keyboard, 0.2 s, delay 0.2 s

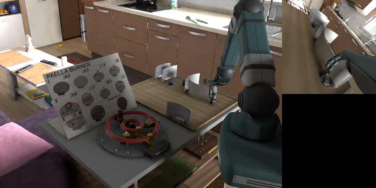R 390 709 1317, 0 100 0, 7 0 100, 33, tips 15 23 124, 24 71 125, 6 71 125. Base. Camera 751, 0 46 89, 100 -1 0

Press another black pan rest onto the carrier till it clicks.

> x11 thumb 0 1 0 index 0 -2 0 middle 0 -2 0
